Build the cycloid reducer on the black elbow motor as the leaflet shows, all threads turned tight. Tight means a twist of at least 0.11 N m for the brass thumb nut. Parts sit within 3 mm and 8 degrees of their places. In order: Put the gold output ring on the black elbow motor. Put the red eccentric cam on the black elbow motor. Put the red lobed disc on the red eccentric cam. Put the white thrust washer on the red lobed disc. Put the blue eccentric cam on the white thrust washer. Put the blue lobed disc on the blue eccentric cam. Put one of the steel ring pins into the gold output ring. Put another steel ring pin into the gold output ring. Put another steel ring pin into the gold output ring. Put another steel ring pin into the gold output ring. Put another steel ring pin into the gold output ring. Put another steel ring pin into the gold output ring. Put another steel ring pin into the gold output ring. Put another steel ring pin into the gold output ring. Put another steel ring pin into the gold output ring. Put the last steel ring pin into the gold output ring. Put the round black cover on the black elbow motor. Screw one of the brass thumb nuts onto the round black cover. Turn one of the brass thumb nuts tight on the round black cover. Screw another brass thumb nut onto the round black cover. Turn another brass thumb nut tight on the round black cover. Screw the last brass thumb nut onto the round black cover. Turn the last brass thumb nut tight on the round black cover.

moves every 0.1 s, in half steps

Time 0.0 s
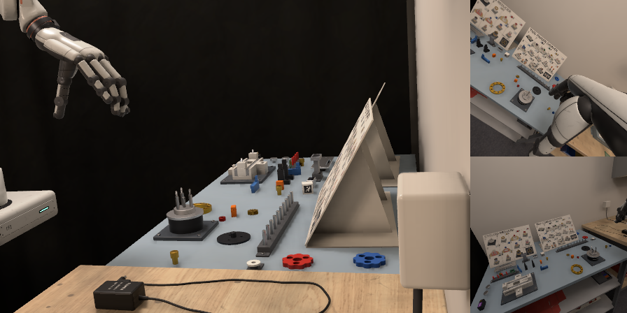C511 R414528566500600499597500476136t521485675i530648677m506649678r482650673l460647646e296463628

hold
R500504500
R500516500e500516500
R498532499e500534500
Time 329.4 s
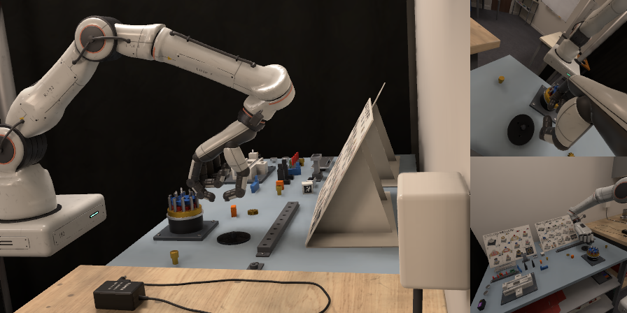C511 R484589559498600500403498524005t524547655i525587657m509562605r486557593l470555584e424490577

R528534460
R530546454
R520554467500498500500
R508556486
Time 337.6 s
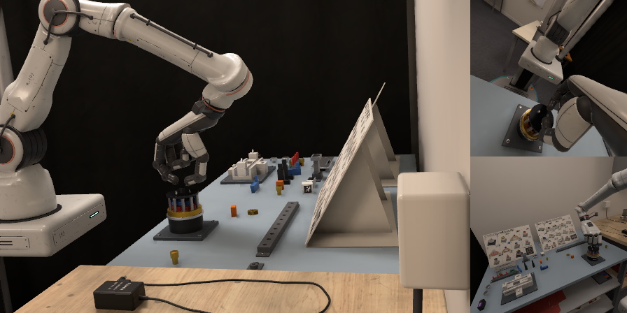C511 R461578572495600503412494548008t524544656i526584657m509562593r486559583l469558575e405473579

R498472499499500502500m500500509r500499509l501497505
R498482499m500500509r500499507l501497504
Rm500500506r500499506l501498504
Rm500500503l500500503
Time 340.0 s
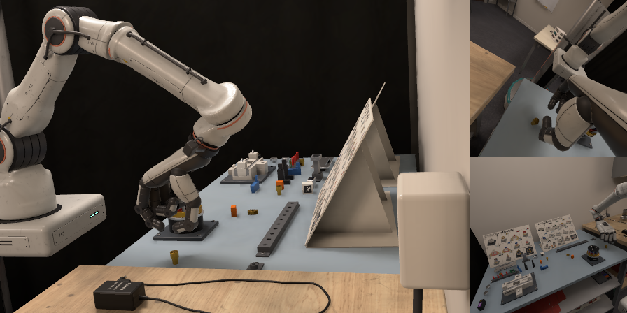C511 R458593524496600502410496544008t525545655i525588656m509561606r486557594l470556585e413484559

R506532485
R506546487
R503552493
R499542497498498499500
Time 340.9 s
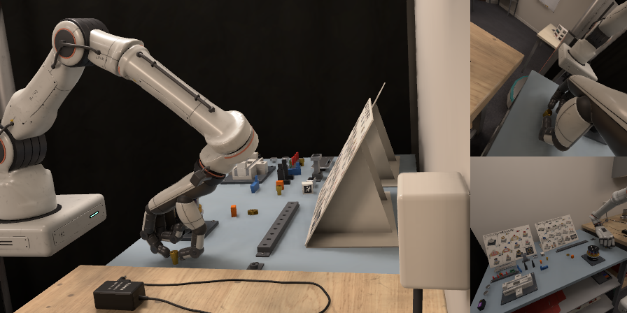C511 R460606522496600502410496543008t525545655i525588656m509561606r486557594l470556585e418491556

Rt500503500i500498500
Rt500505500i500496500
Ri500496500
Rt500504500i501495500
Rt500498500i500499500
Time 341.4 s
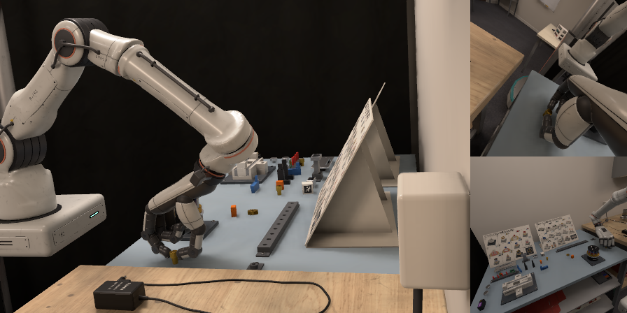C511 R460606521496600502410496543002t525549655i525585657m509561606r486557594l470556585e418491556

Rt500501499i500498499m500500498r499500498l501500498
Rt500502498i500498498m500499495r500500496l501501496
R497490501t500505498i500497498r500500496
R497478501m500500495r500500496l501501496
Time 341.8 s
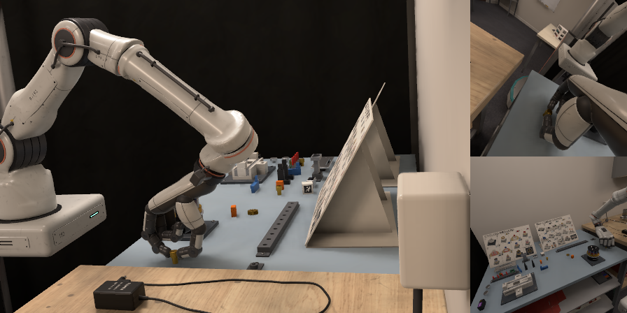C511 R460605521496600502410496543002t524549654i525584656m509561601r486557590l470556581e417491556

R498458506500492500500m500500495r500500496l501501497
R498442514500480500500t501503499r500500496l500501497
R499434543500468500500m500500496r500501496l500501497
R498436571499460502500m500500496r500501496l500501497
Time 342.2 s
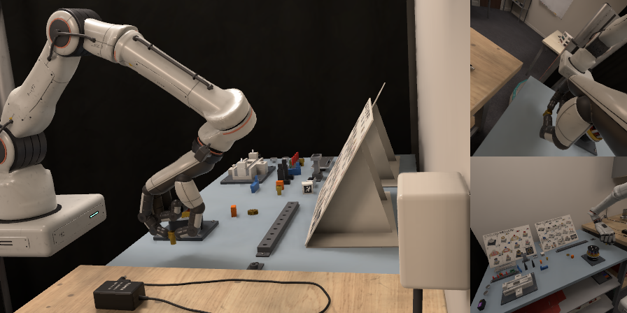C511 R460594525497600501405497530001t525550654i525584656m509561596r486557586l470558577e414484562

R498444591499456502500
R498452597499458502500m500501497r499501497l500501498
R498454597499460502500
R497454599501460503500m500502498r499502498
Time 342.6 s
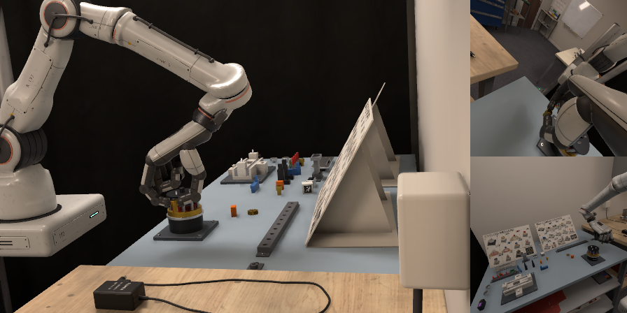C511 R460583545497600499400497498002t525550654i525584656m509562592r486559582l469559575e406474577

R496456596501460503500
R496458596501458503500
R497462599501456503500
R497472592500456500500
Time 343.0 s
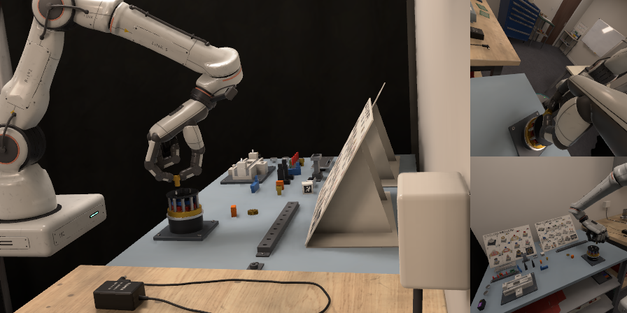C511 R459574567496600498406496466002t525550654i525584656m509563591r486560581l469559574e398468588

R497504564500464500500
R496532531502472501500
R499530508
R500510500502496501500
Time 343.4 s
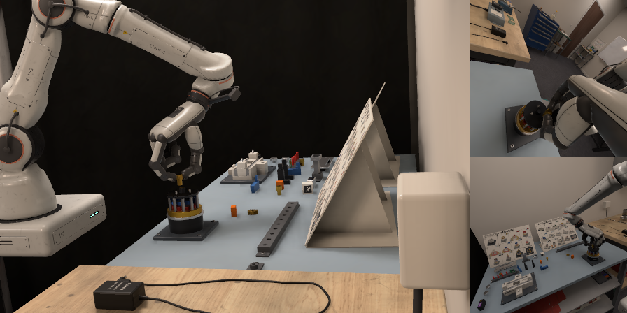C511 R459578576497600497415495447002t525550654i525584656m509563591r486560581l469559574e396468593

hold
hold
R498500499501500498500
R500502500502500496500
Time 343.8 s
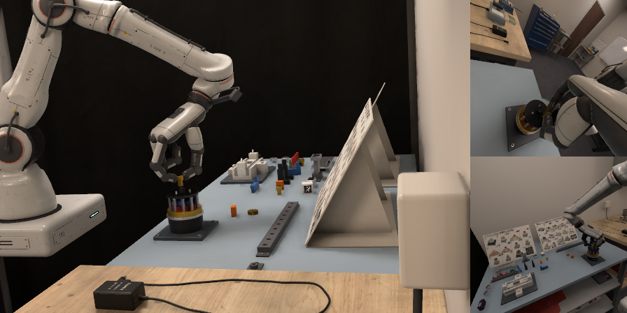C511 R460578576497600497416496447002t525550654i525584656m509563591r486560581l469559574e396468593

hold
R498500499
R498502499
R496504498
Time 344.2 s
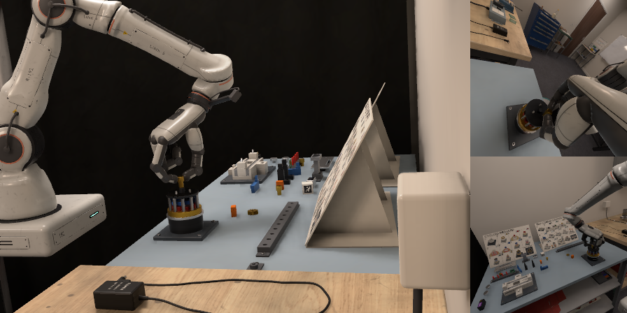C511 R460579576498600497415497447002t525550654i525584656m509563591r486560581l469559574e396468593

R496504498
R498502499
hold
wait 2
R498500499
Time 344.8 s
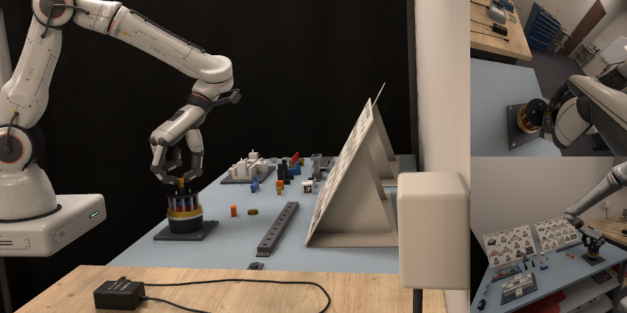C511 R460579576498600498415497447002t525550654i525584656m509563591r486560581l469559574e396468593

R498502499
hold
hold
hold
R498500499
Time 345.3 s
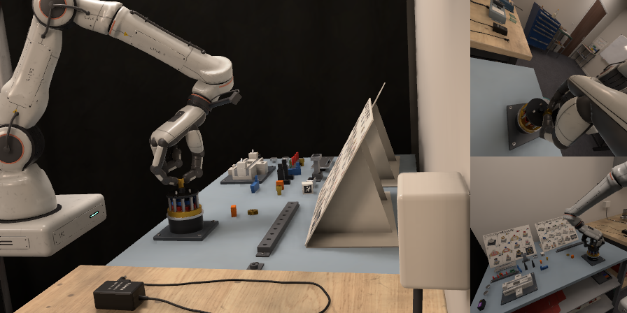C511 R460580576498600498415497447002t525550654i525584656m509563591r486560581l469559574e396468593

R498504499498504499500
R498504499500526500500
R500500500500548500500
R501500498502558501500
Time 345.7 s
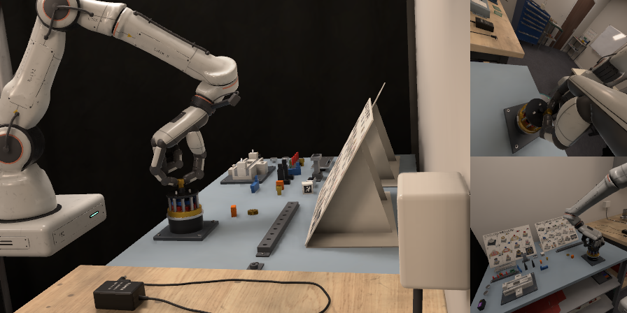C511 R460581576497600497407496464002t525550654i525584656m509563591r486560581l469559574e400469591

R501500498502560501500
R499498497502562501500
R499498497501558498500
R499500497501536498500
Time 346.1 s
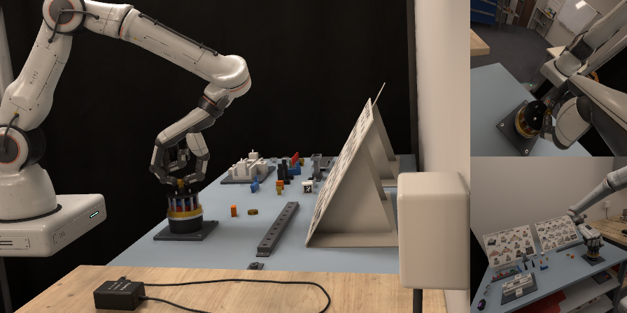C511 R460581576496600499400496509002t524550654i525584656m509563591r486560581l469559574e404472586

R498498499
hold
hold
Rt501502499i500498500
Rt500501500i500499500
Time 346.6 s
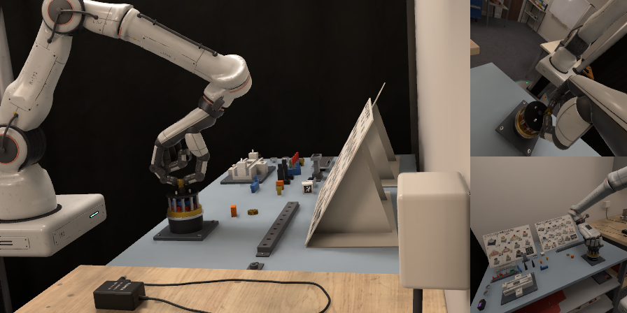C511 R460581576497600500401497513002t524550654i525584656m509563591r486560581l469559574e404472586

R496500498500498500500t500499500i500501500
R496498498502480501500
R494498498502460501500
R494498499502452501500
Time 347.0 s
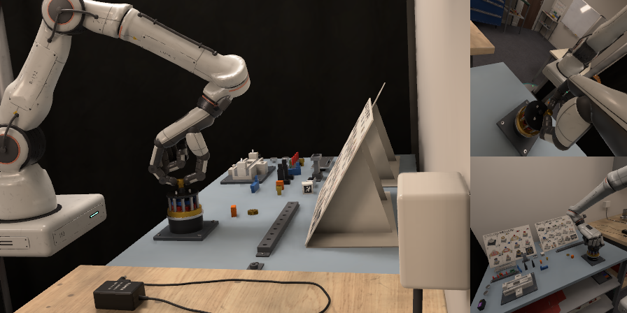C511 R460580576496600500400496494004t524548655i525585656m509563591r486560581l469559574e404472587

R493498501500454500500
R480498502498472499500
R467498501
R481498488t500504499
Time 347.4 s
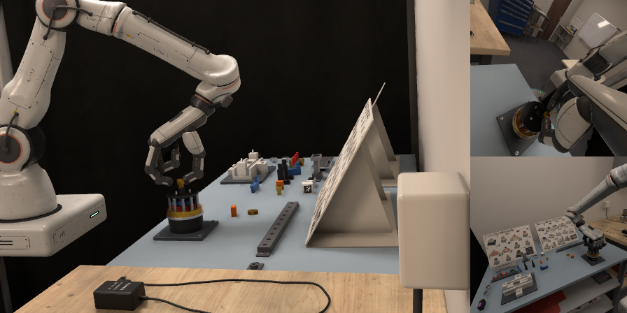C511 R457580576497600499403497476012t523540657i525585656m509563591r486560581l469559574e399469590

R503500473499500502500t501509497
R523504477t502512496
R534504497500502500500t504513496
R525502522r501500500l499500500
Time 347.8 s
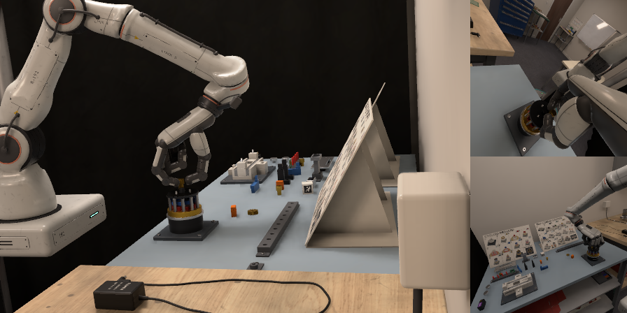C511 R463581574496600499403495476001t525552653i525587656m509563591r486560581l469559574e404472589

R507500535t500499501m500499505r501499502l500498503
R483498539t499496501i500496499
R470498530t499495502i500492498r499499503l501499503
R463496499i501493498
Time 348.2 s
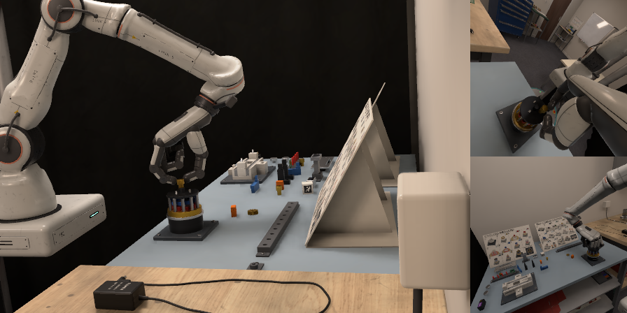C511 R459581580496600499403496476003t524549654i525585656m509562596r486559584l469557577e402471591

R468496473i500499500m500500503r499499503l501500502
R491498461i500501500m499500506r500501505l501500502
R512500462t503502499i500502501m500499505l500500502
R530502471t508505499m500500503r500500503l500500502
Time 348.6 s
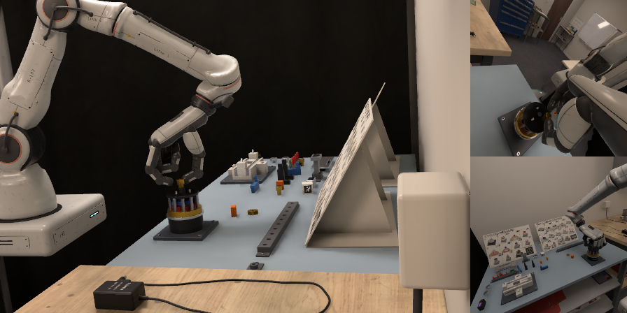C511 R459580574496600499403496476009t520543656i526585656m509561601r486559589l469557580e400469590

R534504491t510507498m500500502r500499502
R525502522l501499502
R508500538t500501500m500500502r500499502l501499503
R483498539t498499500r500499502l501499502
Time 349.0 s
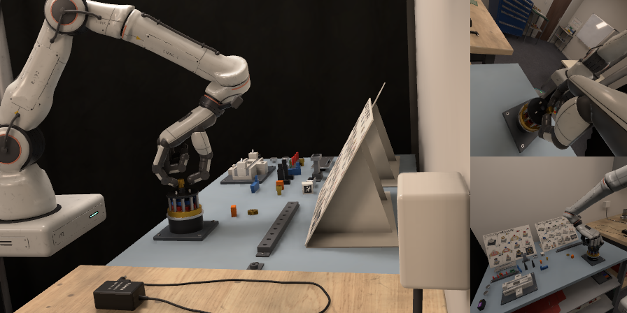C511 R462581577496600499403496476006t526549654i525592659m509561603r486558591l469556583e404472590

R468498528i500492497
R464496498i500494497
R467496475i500499499m499500501r500500501l501500501
R490498463i500501501m499501502
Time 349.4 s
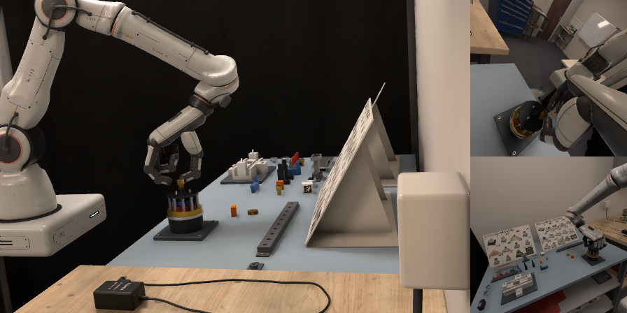C511 R456580577497600499403497476008t521543655i525584656m509561604r486557593l470556584e399469590

R510500461t502503500r500500501
R530502471t506506499
R535504493t508508498
R525502522t503505499
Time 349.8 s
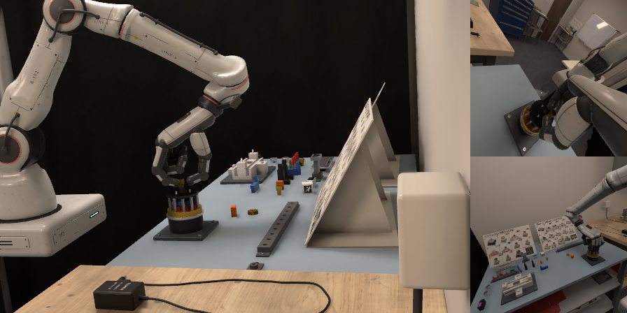C511 R463581574496600499403495477005t526549654i525587657m508562605r486557593l470556584e404472589

R506500537t500501500
R483498539t499499501i500496499
R468498528i500492497
R464498498t499499500i500494497
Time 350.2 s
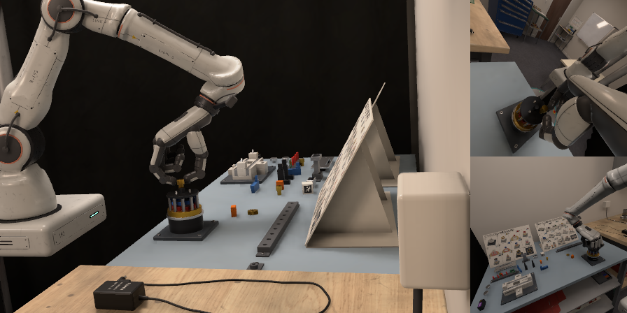C511 R459581580496600499403496476004t525548655i525586656m508562605r486557593l470556584e402471591

R467496475i500499499
R490496463r500500501
R510500461i500501501
R529502473t507506498
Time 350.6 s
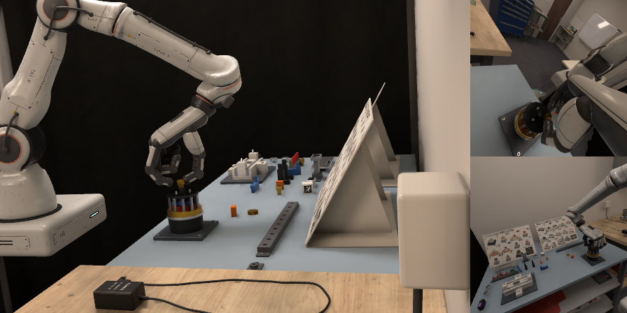C511 R459580574496600499403496476010t521542656i525586657m508562605r486557594l470556584e400469589

R535502493t508508497
R525500522
R507500535t500501500
R483500539t499499501i500496499
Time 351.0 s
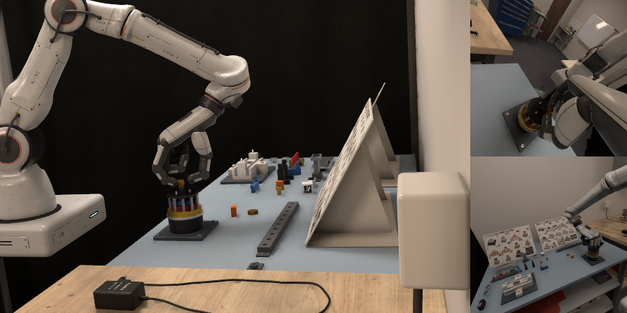C511 R462581577496600499403496477006t526549654i525592659m508562605r486557594l470556584e404472590

R470500530t498499501i500492498
R477498514i500493497
R488496502i500498499
Ri500500499
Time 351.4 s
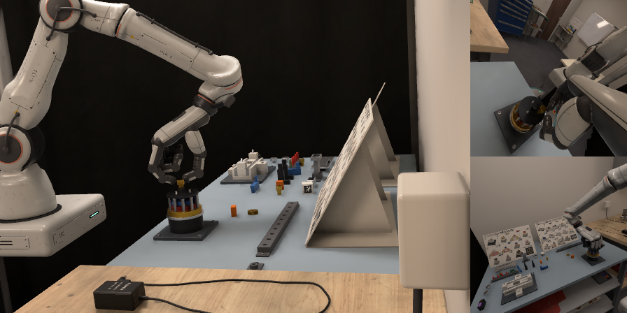C511 R459580581496600499403496476004t524548655i525585656m509562605r486557594l470556584e401470591

Ri500501501m500500501
R497498497
R485498485
R478498471
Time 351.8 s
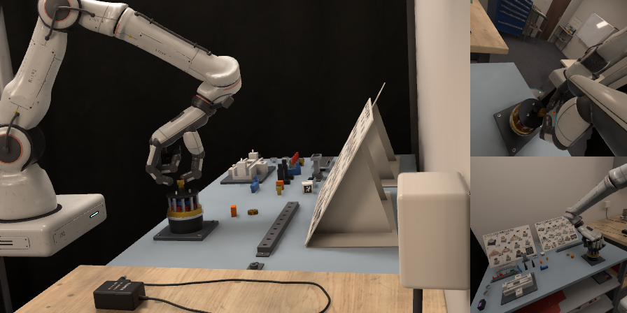C511 R457580579496600499403496476005t523547655i525586657m509562606r486557594l470556584e400470591

R492498464
R510498461t503502499
R530502471t508505499
R536504492t510508498
